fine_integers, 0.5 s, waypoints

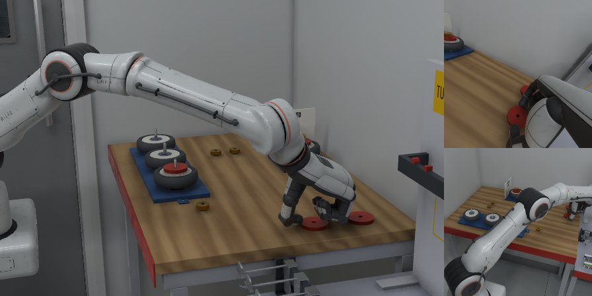R 737 -327 7, -3 28 -96, 100 8 0, 30, tips 22 31 157, 23 103 158, 9 62 105, -14 57 94, -30 55 85. Base. Camera 220 -1579 590, 24 92 -30, 97 -26 -2
73662,-32673,729,-19813,-21408,-2794,2972,2240,3112,15660,2276,10273,15820,906,6154,10498,-1384,5722,9375,-2997,5522,8458,0,0,0

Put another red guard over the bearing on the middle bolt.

73669,-32728,336,-19840,-21419,-2792,2919,2292,3217,15560,2327,10068,15715,907,6155,10510,-1387,5727,9377,-3041,5511,8503,16,1,0
